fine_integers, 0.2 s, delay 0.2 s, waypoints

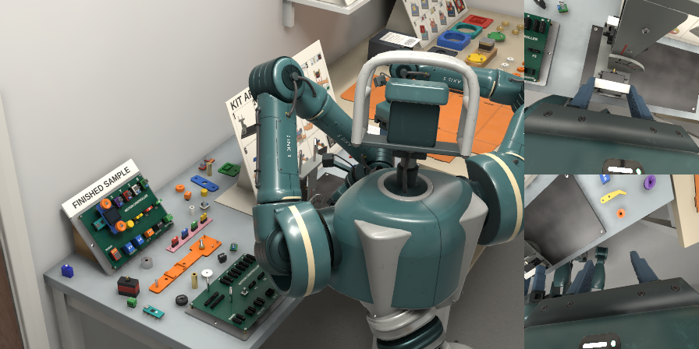R 401 -207 956, 0 -1 -100, 31 -95 0, 64. L 300 11 878, 42 30 -85, 57 -82 0, 56. Base. Camera -1003 693 1935, 78 -31 -54, -37 -93 0
40119,-20662,95590,30987,4858,-79,6430,29976,1083,87781,-27404,-8637,-7676,5630,0,0,0

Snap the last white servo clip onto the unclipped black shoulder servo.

40108,-20669,95607,30985,4856,-77,6430,29790,1038,87611,-27445,-8632,-7587,4509,-4,-10,0
